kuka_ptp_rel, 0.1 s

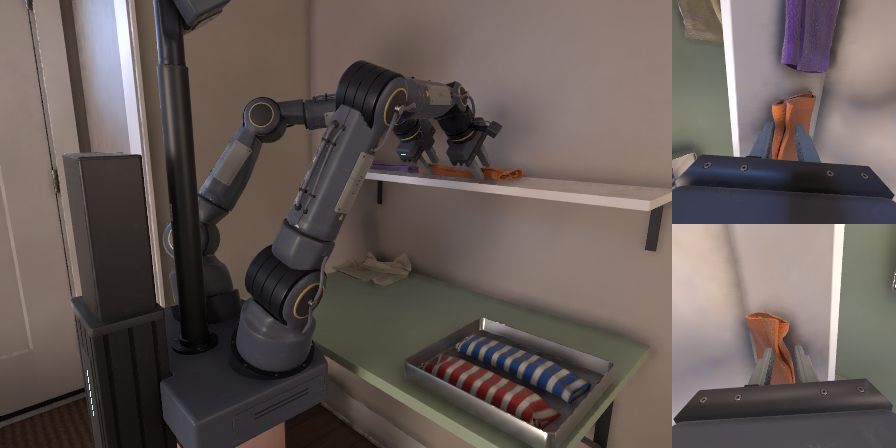R joints -9 19 5 74 -35 47 -71, 635 -224 391, 72 0 -69, -69 0 -72, 30. L joints -41 45 2 52 -49 63 -42, 634 -70 391, 72 0 -69, 69 0 72, 30. Torso joints 460. Base. Camera -326 -787 489, 64 74 -22, 76 -65 -1

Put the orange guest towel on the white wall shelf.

R: PTP_REL {A1 -0.25, A2 -1.02, A3 0.06, A4 0.87, A5 -0.08, A6 0.30, A7 0.25}
L: PTP_REL {A1 -0.46, A2 -0.72, A3 -0.02, A4 0.72, A5 -0.06, A6 0.34, A7 0.33}
